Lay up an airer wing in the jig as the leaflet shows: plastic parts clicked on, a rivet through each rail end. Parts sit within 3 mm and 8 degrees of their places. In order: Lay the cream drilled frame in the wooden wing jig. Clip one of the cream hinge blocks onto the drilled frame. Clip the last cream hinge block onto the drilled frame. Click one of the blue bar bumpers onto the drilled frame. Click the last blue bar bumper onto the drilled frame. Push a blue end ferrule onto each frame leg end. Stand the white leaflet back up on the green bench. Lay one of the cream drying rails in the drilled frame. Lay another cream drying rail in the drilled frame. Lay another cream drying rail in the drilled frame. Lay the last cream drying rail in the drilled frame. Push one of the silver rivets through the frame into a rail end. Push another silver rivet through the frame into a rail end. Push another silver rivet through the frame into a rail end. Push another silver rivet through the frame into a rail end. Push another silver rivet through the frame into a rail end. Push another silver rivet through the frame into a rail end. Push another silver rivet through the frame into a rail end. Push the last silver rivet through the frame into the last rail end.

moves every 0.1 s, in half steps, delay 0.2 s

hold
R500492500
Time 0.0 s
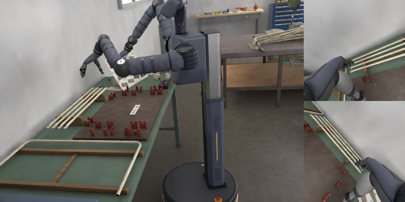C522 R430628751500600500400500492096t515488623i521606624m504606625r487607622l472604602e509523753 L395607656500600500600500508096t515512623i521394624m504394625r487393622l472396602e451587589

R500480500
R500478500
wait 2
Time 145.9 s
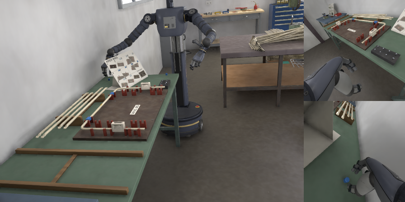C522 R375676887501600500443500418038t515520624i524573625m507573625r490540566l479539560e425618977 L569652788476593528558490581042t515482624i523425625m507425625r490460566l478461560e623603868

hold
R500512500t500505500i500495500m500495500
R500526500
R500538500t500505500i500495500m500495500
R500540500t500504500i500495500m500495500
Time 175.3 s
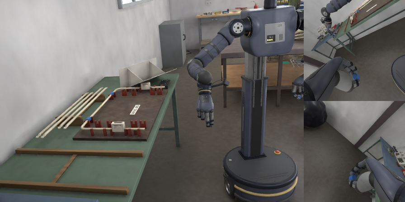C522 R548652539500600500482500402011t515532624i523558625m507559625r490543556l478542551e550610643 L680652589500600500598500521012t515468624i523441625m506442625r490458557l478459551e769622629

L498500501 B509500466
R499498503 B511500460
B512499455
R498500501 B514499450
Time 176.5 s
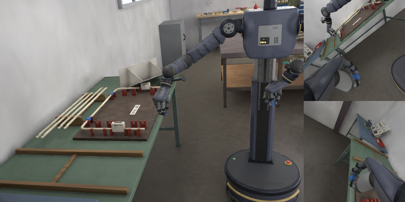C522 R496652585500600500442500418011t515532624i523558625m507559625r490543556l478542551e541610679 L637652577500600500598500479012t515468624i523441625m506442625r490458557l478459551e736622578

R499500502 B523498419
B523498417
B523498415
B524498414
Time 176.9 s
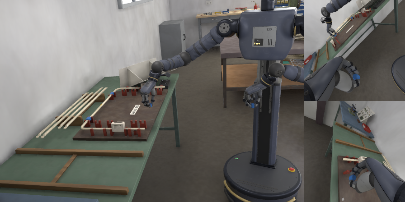C522 R475652625500600500423500437011t515532624i523558625m507559625r490543556l478542551e544610706 L608652579500600500588500453012t515468624i523441625m506442625r490458557l478459551e700622551

B524498414
R499500502 B524498414
B523498414
B523498414
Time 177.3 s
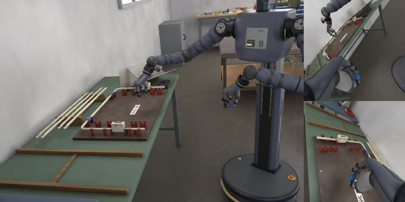C522 R466652661500600500410500456011t515532624i523558625m507559625r490543556l478542551e550610722 L586652587500600500576500435012t515468624i523441625m506442625r490458557l478459551e674622540

B523497415
B523498417
B522498421
B521498423
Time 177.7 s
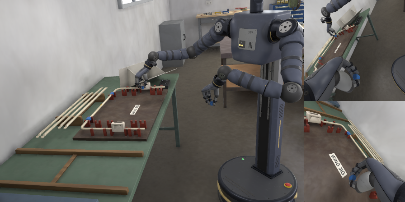C522 R467652704500600500402500480011t515532624i523558625m507559625r490543556l478542551e563610742 L563652601500600500556500417012t515468624i523441625m506442625r490458557l478459551e636622534

B521498424
R502498500 B520498428
B519498431
B518498435
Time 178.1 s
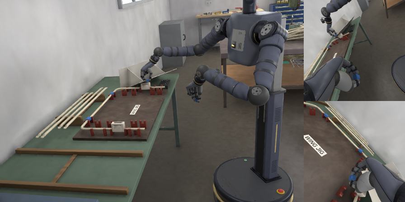C522 R478652746500600500400500506011t515532624i523558625m507559625r490543556l478542551e583610758 L544652621500600500533500406012t515468624i523441625m506442625r490458557l478459551e594622538

B516498440
Rt501512496i499495499 B515498445
B514498448
R499500498 B513498453
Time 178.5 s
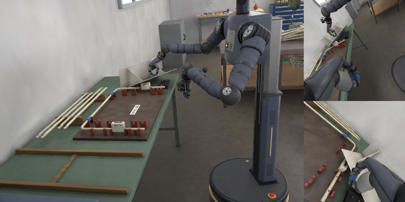C522 R491652771500600500403500523011t515532624i523558625m507559625r490543556l478542551e594610764 L535652637500600500517500401012t515468624i523441625m506442625r490458557l478459551e573622545

L499500498 B511498459
B509498465
B508498470
R500496497 B506499475
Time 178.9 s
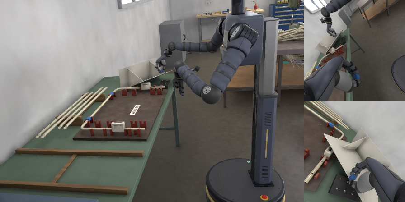C522 R506652791500600500407500538011t515533624i524559626m507559625r490543556l478542551e608610769 L529652652500600500501500400012t515468624i523441625m506442625r490458557l478459551e551622556

B505499481
B503499487
R499500498 L500500497 B501499492
hold
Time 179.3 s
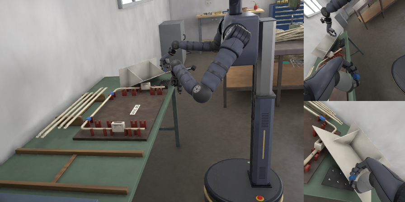C522 R512652798500600500410500543011t515533624i524559626m507559625r490543556l478542551e612610770 L527652658500600500495500400012t515468624i523441625m506442625r490458557l478459551e545622560

hold
hold
R500500500500498500500
hold
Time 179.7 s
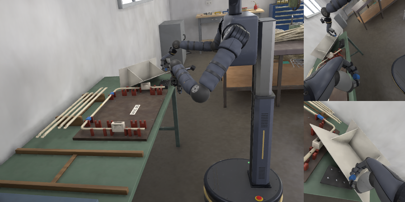C522 R514652799500600500410500544011t515533624i524559626m507559625r490543556l478542551e613611770 L527652659500600500494500400012t515468624i523441625m506442625r490458557l478459551e544622561

Rt500511497i499493498
hold
hold
B500500500 E503500
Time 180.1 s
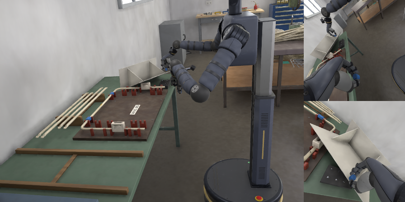C522 R514652800500600500410500544011t515533624i524559626m507559625r490543556l478542551e614610770 L527652659500600500494500400012t515468624i523441625m506442625r490458557l478459551e544622561

E521502
E551505
E582509
E601511
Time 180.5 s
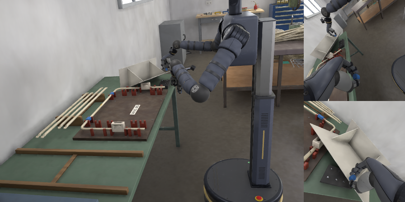C522 R514652800500600500410500544011t514533624i524558626m507559625r490543556l478542551e614610770 L527652659500600500494500400012t515468624i523441625m506442625r490458557l478459551e544622561

E600511
E577508
hold
hold
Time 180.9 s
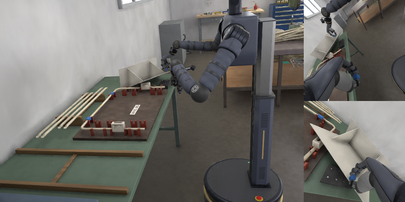C522 R514652800500600500410500544011t514533624i524558626m507559625r490543556l478542551e614610770 L527652659500600500494500400012t515468624i523441625m506442625r490458557l478459551e544622561

Rt502512497
hold
hold
hold
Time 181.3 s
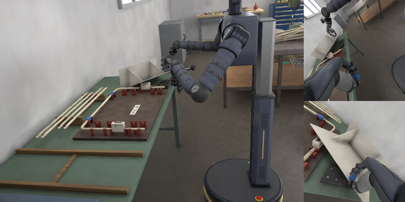C522 R514652800500600500410500544011t514533624i524558626m507559625r490543556l478542551e614610770 L527652659500600500494500400012t515468624i523441625m506442625r490458557l478459551e544622561

hold
R501500494506494501500 L487500494499502508500
R503502485513488504500 L467502486499504516500
R507504472524478508500 L438502475499508531500
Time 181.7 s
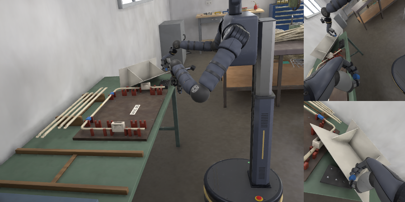C522 R514652800500600500410500543011t515533624i524558626m507559625r490543556l478542551e614610770 L527652659499600500494500400012t515468624i523441625m506442625r490458557l478459551e544622561

R511504461534470510500 L416504462500510543500
R512504455539464511500 L404506454499512551500
R514506453541462511500 L401510449498514555500t500493498i499505498m500504498
R514508453543462511500 L403510447498514557500
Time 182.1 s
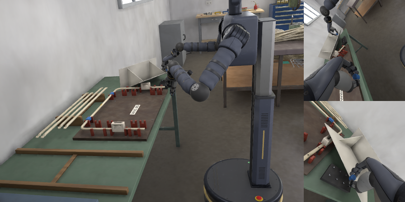C522 R515653794492598520404487525011t515533624i524558626m507559625r490543556l478542551e621611770 L512653653475597500488497401012t515468624i523441625m506442625r490458557l478459551e543619557

R514510455543460513500 L406512444498514557500t500491498i499506498
R513510457541460513500 L412514439498514555500t501490497m500504498r500499499
R514512457541462513500 L419516433498514555500t501489497
R514514457541462511500 L428518426498514557500
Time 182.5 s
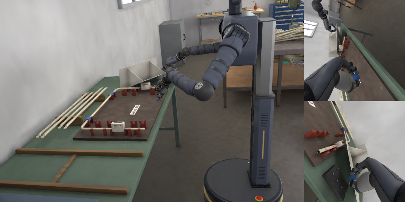C522 R518654784472584547404476486011t515533624i524558626m507559625r490543556l478542551e634611767 L487655640434575504480487403011t514469624i523442625m506442624r490457556l478459551e547613545

R514514457543462511500 L438522418498514557500m500505498
R513514457543460513500 L458526404498514555500
R515518459541460513500 L480528392499514553500
R515518461541462511500 L514530386500512547500
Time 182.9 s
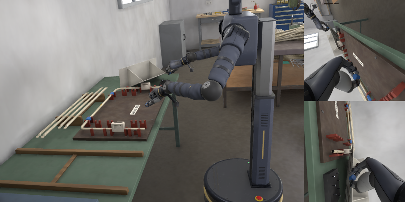C522 R520656776453567558413477457011t515533624i524558626m507559625r490543556l478542551e640613764 L474657626412547510477478405011t514468624i524442625m506442624r490457556l478459551e553611537

R515518461541462511500 L540530387499510539500
R515520461543462513500 L557530390498508533500
R514522463543462513500 L556530394499506529500
R512524465541462511500 L535540410500504524500e546500486
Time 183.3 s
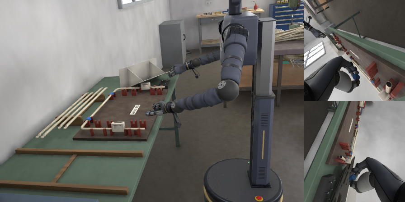C522 R522658768431543558431488428011t515533624i524558626m507559625r490543556l478542551e646616759 L478662602403518518477470407011t514468624i524442625m506442624r490457556l478459551e569608526

R510524466541460511500 L506550432502504520500
R508528466541460511500 L479550465501502514500
R504532467541462513500 L464544494
R495540470541462513500 L467532506
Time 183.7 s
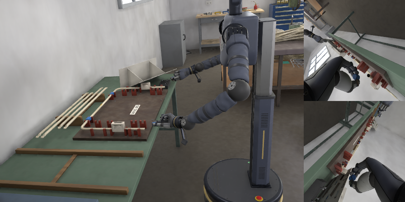C522 R524663758411517543458511410011t515533624i524558626m507559625r490543556l478542551e649620754 L482672584402500522479466408011t514468624i524442625m506442624r490457556l478459551e578610523

R482546477538466509500t503511497i499493497 L479520506t502493499i499504499m500503499
R468548490525476506500
R459544499511488502500 L498502500
R466532504 Lt501492498
